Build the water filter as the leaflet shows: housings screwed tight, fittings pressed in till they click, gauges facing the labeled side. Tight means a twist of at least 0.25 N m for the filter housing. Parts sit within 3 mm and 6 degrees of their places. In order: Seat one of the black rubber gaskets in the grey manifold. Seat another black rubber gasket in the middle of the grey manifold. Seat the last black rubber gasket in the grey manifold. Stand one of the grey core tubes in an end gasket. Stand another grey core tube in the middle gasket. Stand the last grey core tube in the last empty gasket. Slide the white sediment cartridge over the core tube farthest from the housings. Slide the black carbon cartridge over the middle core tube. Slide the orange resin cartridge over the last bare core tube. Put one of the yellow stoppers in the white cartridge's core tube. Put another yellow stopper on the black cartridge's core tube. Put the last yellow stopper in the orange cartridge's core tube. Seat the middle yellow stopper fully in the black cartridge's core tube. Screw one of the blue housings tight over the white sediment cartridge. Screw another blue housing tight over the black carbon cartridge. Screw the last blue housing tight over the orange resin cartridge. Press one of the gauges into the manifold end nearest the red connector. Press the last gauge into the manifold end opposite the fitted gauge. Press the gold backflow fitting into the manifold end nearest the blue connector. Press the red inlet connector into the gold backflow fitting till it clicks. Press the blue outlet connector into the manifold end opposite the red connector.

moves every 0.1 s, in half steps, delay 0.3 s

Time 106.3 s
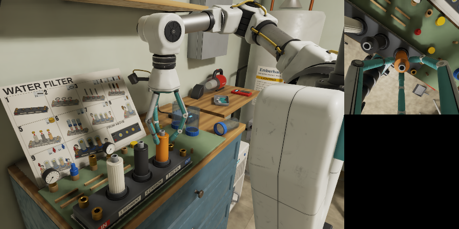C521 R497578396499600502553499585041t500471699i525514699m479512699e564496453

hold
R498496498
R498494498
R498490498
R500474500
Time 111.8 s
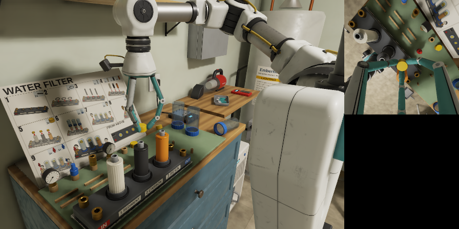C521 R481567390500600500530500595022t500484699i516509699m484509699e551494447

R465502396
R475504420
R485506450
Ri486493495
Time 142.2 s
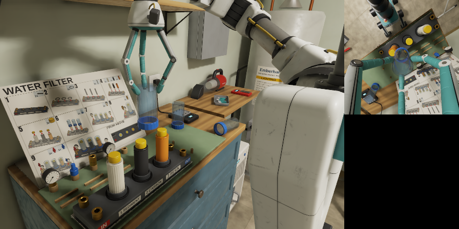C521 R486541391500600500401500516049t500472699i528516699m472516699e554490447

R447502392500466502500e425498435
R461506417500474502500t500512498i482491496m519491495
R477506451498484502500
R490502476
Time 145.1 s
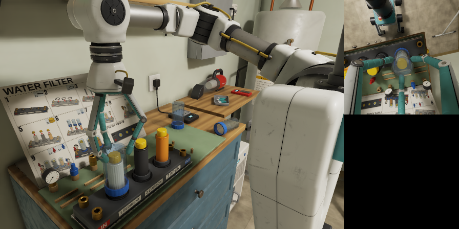C521 R472570362500600499401500483049t500472699i527516699m472516699e526501433

R499500496500638500500
R499500496500648500500
R501500496500650500500e516456489
R500498498500652500500
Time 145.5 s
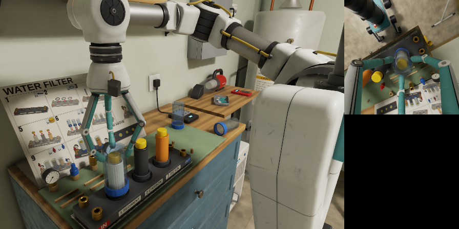C521 R472570362500600500402500521049t500472699i527516699m472516699e527498432

R500500498500652500500
R500500498500652500500
R500500498500650500500e518454481
R502498498500650500500t500511497i480493494m517490495
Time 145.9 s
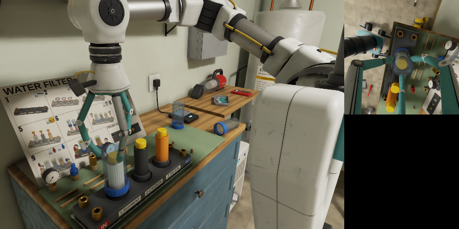C521 R471570362500600500448500586049t500472699i528516699m473517699e529491429

R502500498500650500500
R502500498500652500500e518448471
R504500499500652500500
R504498499500652498500
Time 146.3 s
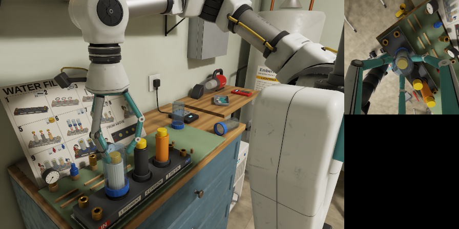C521 R471570362500600500528500596049t500471699i529516699m474517699e531484426

R505498497500650498500e518446459
R505498497500650498500t500513497m516492496
R505498495500650500500
R505498495500650500500e521446445
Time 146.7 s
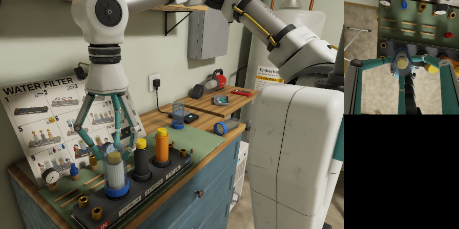C521 R471570362500600500590500543049t500470699i528515699m474516699e534475422

R505498495500650500500
R505498495500650498500
R505498495500652498500
R503498494500652500500i481495496e512464447
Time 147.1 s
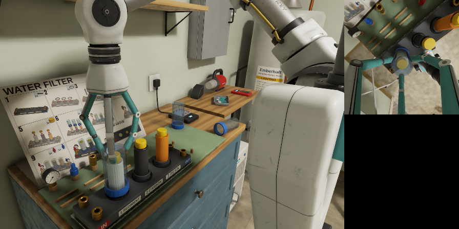C521 R471570362500600500593500463049t500470699i528515698m473515699e537466414

R503498494500652500500e508480469
R503498493500642500500e502496492
R503498494498604500500e497506504
R501498494500560500500
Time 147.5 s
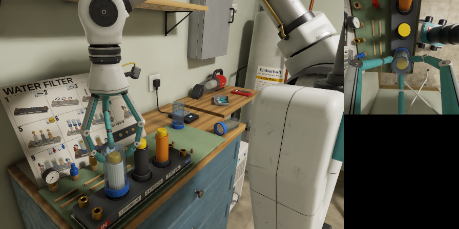C521 R471570363500600500535500406049t500470699i527516698m472515699e541458404

Ri483492495m519492495
R502498492
hold
hold
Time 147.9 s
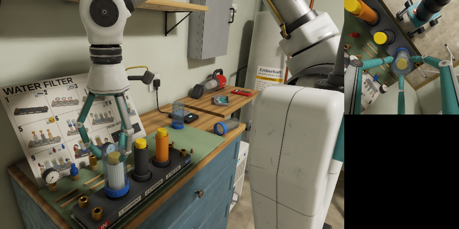C521 R471570363500600500472500404049t500471699i527516699m472515699e541457403

R502498492498496498500t500507499i491496498m510496498
R502498492500490498500t500501500i500500501m500500501
R499498494500476498500t500499500i501501500m499501500
R499500494500458500500t500499500i501501500m499501500
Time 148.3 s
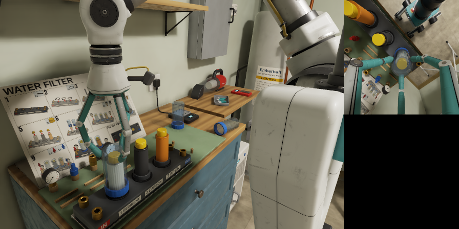C521 R471570363499600500468500405049t500470699i527516698m472515699e541457402

R499500494500420500500t500499499i502501499m499502499
R497500495498386500500t500498500i503501500m499502500
R499498496500358500500i501501500
R498498498500348500500
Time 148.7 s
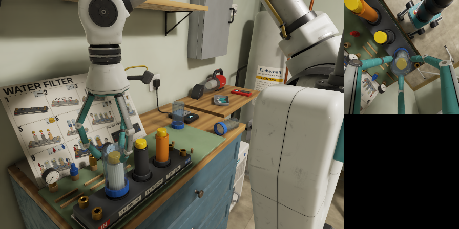C521 R471570362500600500482500402054t500467699i528517699m469516700e540458403

R501498496500342500500
R501498496500342500500e478558553
R499498496500342500500
R498498498502342500500t500501499
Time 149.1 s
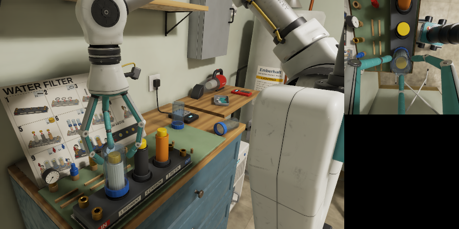C521 R471570362500600500554500416057t500465699i530518699m469517699e537466413

R500498498502342500500
R500500498500342500500t500499500i500499500e481558537
R501500496500342500500i501500501
R501500496500342500500t500498501
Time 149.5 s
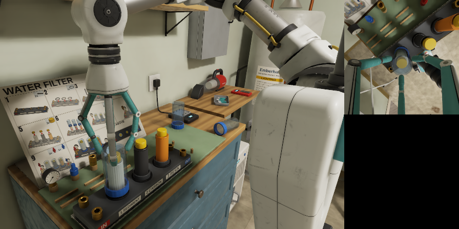C521 R471570362500600500599500487057t500466699i530518699m469517700e534475421

R501498496500342500500
R498498498500342500500e483552523
R498498498500342500500
R499498496500342500500i501500500
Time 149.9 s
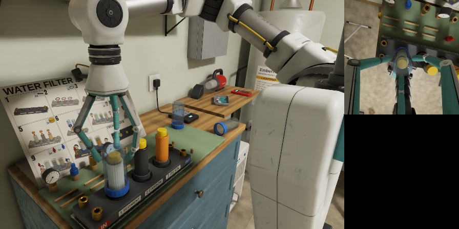C521 R471570362500600500573500568059t500464699i531518700m469517700e531484426

R501500496500342500500m500501500
R500500498500342500500e487546514
R500498498500342500500
R501498496500340500500
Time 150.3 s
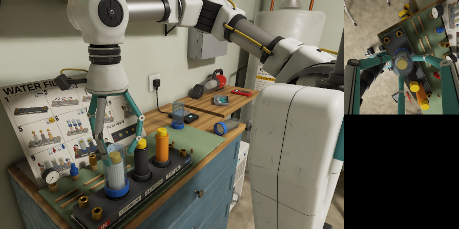C521 R471570362500600500495500600059t500464700i531518700m469517700e528492430

R501498496500340500500
R501500496502350500500e489536506
R499498496502390500500
R501498496
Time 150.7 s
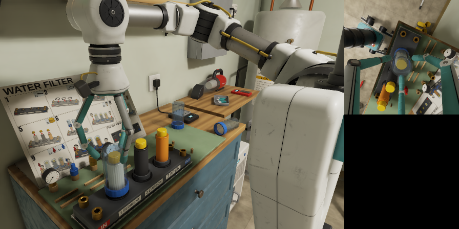C521 R471570362500600499420500560060t500464700i531518700m469518699e526500432

hold
hold
R500498498500498500500
hold
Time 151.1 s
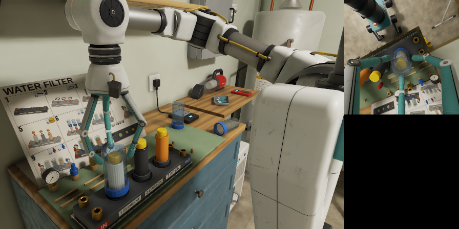C521 R471570362500600500400500506060t500464700i531518700m469518699e524504433

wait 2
R500500498500504500500t500505500i496497500m504497500
R501500496500508500500
R501500496500522500500t500505500i495498500m504497500
R501498496500540500500t500501500i495498500m500500499
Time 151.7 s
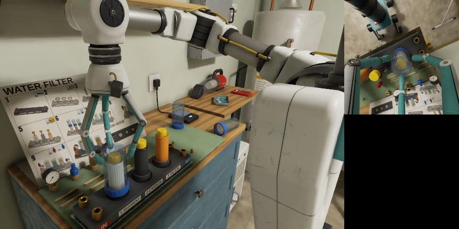C521 R471570362500600500400500505059t500464700i531518700m469518699e524504433

R499498496500576500500i499500500
R499500496500612500500t500506498i494496498m507495498e509472496
R500500498500640500500t500511497i487493496m514491497
R500498498500654500500t500515496i482490494m519487495
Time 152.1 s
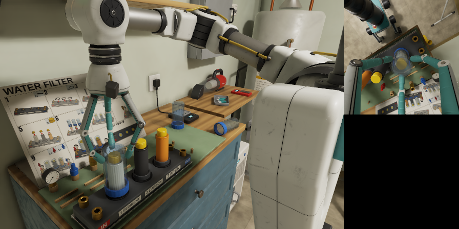C521 R471570362500600500402500518052t500468700i527515700m471518699e525504433

R500498498500658500500i482491495
R501498496500658500500e516456491
R503498496500658500500
R503498496500658500500i481492495
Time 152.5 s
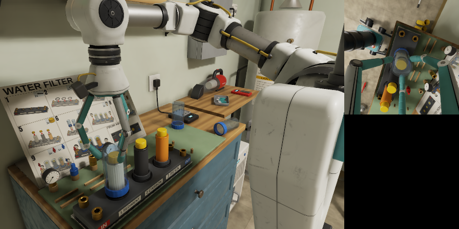C521 R471571362500600500440500580049t500470699i527514699m473518699e526499432

R503498496500658500500
R503498496500658500500i481492495m516486495e516452481
R503498494500658500500
R503498494500658500500
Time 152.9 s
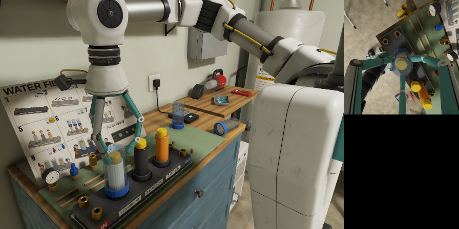C521 R471571362500600500523500597049t500470699i527514699m473518699e528492430

R503498494500658500500e518446471
R503498494500658500500
R502498492500658500500
R502498492500658500500
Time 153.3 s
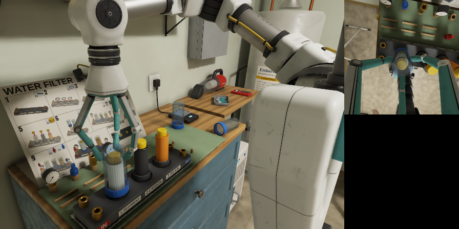C521 R471571362500600500589500545049t500470699i527514699m473518699e531484426

R502498492500658500500e520444457
R502498492500658500500i480493495m515486496e522442451
R502498492500658500500
R500498492500658500500
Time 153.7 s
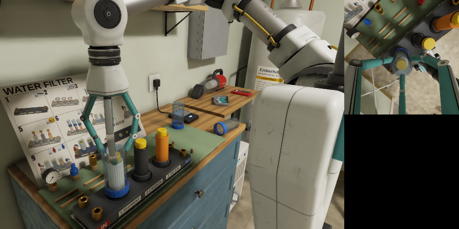C521 R471571363500600500592500461049t500470699i527514699m473518699e534475421

R497498493500658500500
R497498493500652500500
R497498493502610500500t500514497i482493495m517488495
R497498495500564500500
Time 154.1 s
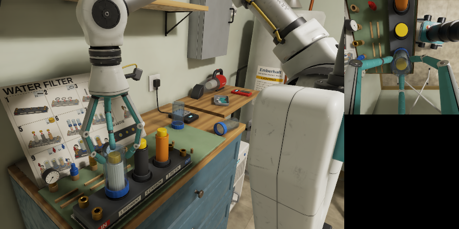C521 R471571362501600500530500404049t500469699i526514699m472516699e537466413

hold
hold
hold
hold
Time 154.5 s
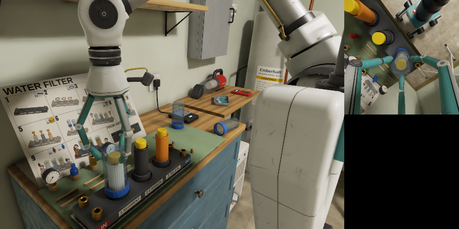C521 R471571362501600500472500404049t500469699i525514699m472516699e539460405

R497496495502496500500t500507499i491496498m509494498
R497498495502490500500t500501500i500500501m500500501
R499498496502478500500t500499500i501501500m499500500
R499498496500458500500t500499500i501501500m499501500
R499498496500420500500t500498499i501501499m498501499
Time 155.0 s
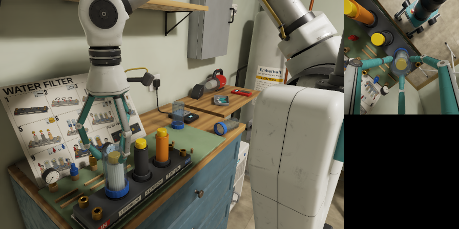C521 R471571362501600499470500405049t500469699i526514699m472516699e540459405

R498498498500384500500t500498500i502501500m498502500e486540552
R501498496500358500500m499501500
R500498498500346500500i501500500
R501500496500342500500i502501500
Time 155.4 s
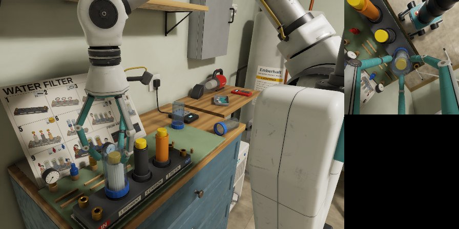C521 R471571362501600500489500401054t500466699i528516700m470517699e539461407

R498498498500342500500i502502500e480558553
R500500498500342500500
R501498496500342500500t500499500i501501500
R501500496500342500500
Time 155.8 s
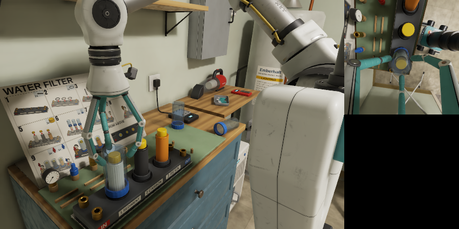C521 R471571362500600500564500423057t500465699i529516700m469518699e536470416

R501498496500342500500e481556533
R498498498500342500500
R501498496500342500500
R500498498500340500500e485552526
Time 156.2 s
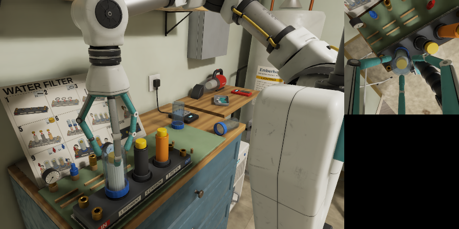C521 R471571362500600500600500500059t500464699i531518700m469518699e532479424

R500500498500340500500
R500498498500340500500
R501498496500342500500
R499498496500342500500e487546516
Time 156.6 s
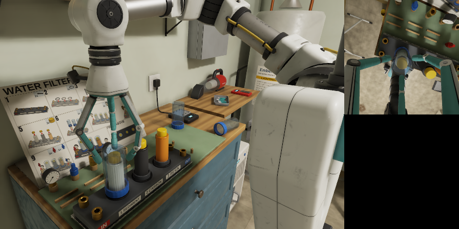C521 R471571362500600500564500577059t500464699i531518700m469518699e530488428

R499500496500342500500
R501500496500342500500
R501500496500340500500e490544512
R498498498500340500500
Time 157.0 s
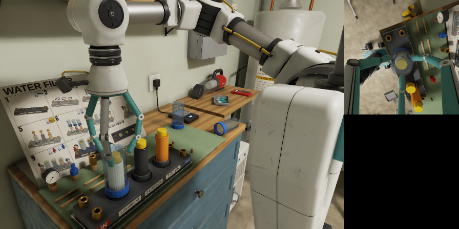C521 R471571362500600500482500598059t500464699i531518700m469518699e527496431

R500498498500348500500
R501498496500390500500
R501498496500438500500
hold
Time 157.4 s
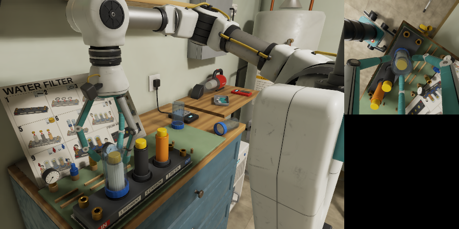C521 R471571362500600500413500549059t500464699i531518700m469518699e525502433

hold
hold
hold
R500498498500502500500t500504500i496497500m504497500
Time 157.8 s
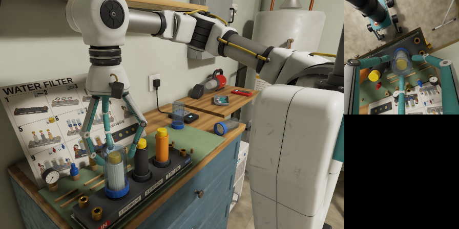C521 R471571362500600499400500503059t500464699i531518700m469518699e524506433

R501498496500508500500
R501498496500520500500t500504500i495498500
R501500496502540500500t500504500i499500500m499500500e504486499
R501500496502578500500t500504500
R500500498502614500500t500502500i495498499m505496499
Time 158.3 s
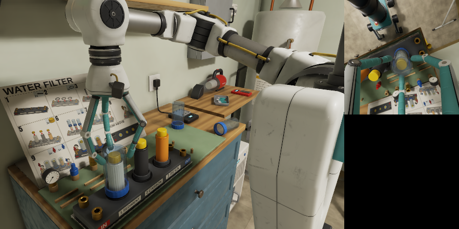C521 R471571362500600499400500503054t500467699i528516700m471517699e524506433

R498500498500642500500t500507498i487493496m512493497e515466499
R498500498500654500500t500512496i480489494m518489495
R498500498500658500500t500513496i479490494m518490495
R500498498500658500500t500512497m517491496
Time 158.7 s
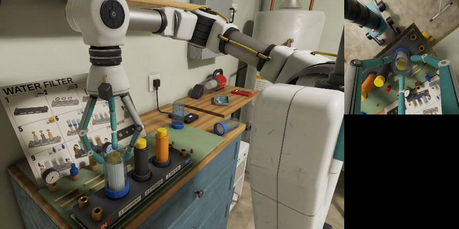C521 R471571362500600500407500537052t500469699i529516700m470517699e525503432

R500498498500658500500i480491495e516454489
R502498498500660500500
R502498498502660500500i480492495
R503498496502660500500
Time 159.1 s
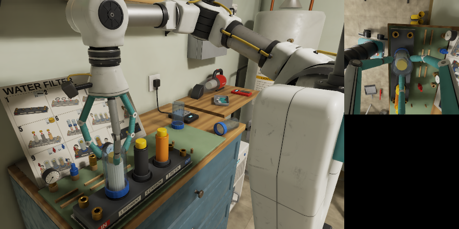C521 R471571362500600500467500594049t500470698i528514699m472516699e527497431

R503498496500658500500e516452481
R503498496500658500500
R503498496500658500500
R503498496500660500500e518448471
